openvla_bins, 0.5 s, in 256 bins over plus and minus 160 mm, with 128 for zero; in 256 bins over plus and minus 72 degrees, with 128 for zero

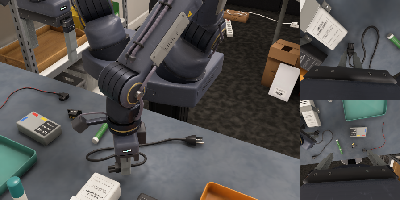R -223 -116 707, -1 79 61, -86 -31 40, 110. L -56 148 704, -2 79 61, -18 -60 78, 18. Camera 584, 1 -80 -61

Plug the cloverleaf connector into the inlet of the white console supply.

128 128 128 128 128 128 255 121 128 135 128 85 95 1
